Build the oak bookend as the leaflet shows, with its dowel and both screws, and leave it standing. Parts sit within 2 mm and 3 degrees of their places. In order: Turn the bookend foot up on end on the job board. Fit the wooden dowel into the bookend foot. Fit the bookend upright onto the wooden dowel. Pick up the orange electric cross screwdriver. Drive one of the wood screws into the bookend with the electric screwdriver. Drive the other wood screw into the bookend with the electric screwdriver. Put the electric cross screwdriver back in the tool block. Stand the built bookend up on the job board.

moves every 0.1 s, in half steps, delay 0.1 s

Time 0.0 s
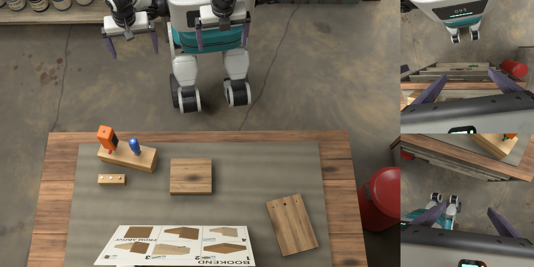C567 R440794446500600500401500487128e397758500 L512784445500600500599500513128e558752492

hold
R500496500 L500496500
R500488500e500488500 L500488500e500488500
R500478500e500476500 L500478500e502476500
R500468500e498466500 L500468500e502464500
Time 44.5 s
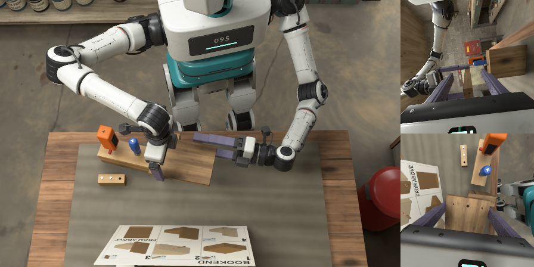C567 R469794355500600499520501598120e407732396 L489792365402500519500600500085e588813416

R513498566
R509498550501500497500e487502510
R505498528
hold
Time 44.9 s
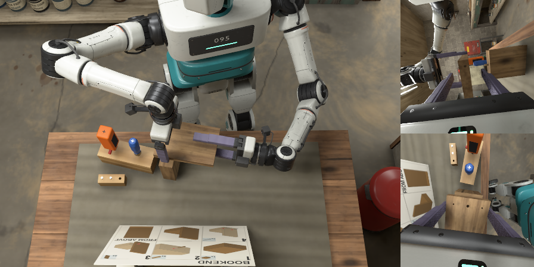C567 R471794368500600499519501598120e404730400 L490792365402500520500600500085e588813416

hold
R502498499
hold
hold
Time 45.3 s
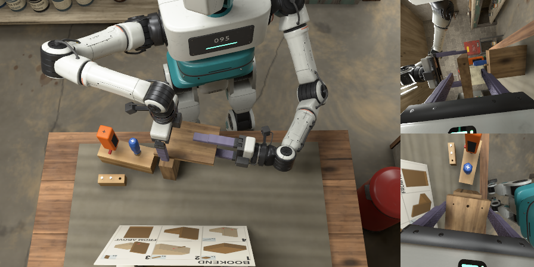C567 R471794368500600500520500598120e403730400 L489792365402500519500600500085e588813416

hold
R503498501
hold
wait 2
L500500500499500498460
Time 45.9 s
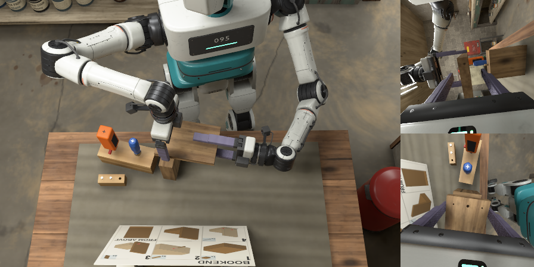C567 R471794368500600500520500598120e403730399 L489792365402500519500600500085e588813416

L500500500499500498460
L500500500500500500460
hold
L500500500500500500460
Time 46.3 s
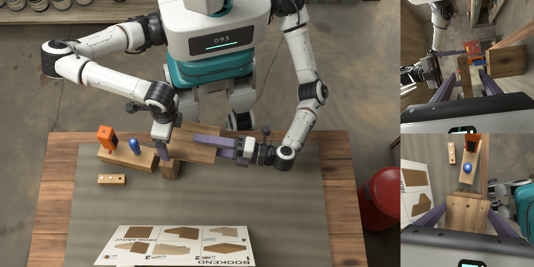C567 R471794368500600500520500598120e403730399 L489792364402500519500600500059e588813416

L500500500500500500460
L501500502500500500460
L499500503500500500463
hold
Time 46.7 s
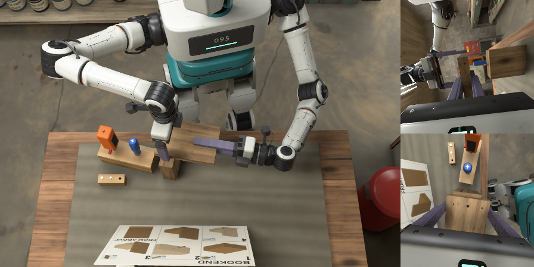C567 R471794368500600500520500598120e403730400 L490792364402500519500600500020e588813416

L500500500
R500498500500500500510
hold
R500498500
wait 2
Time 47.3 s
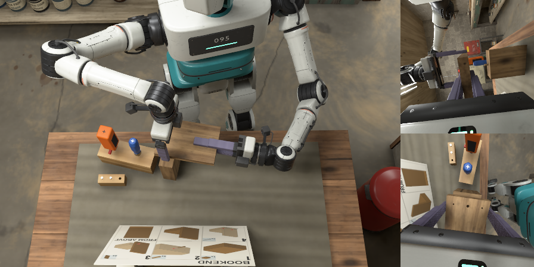C567 R471794368500600500520500598128e403730400 L489792365402500519500600500019e588813416

L500496500
R500498500
R500478500
R498454501500500500460
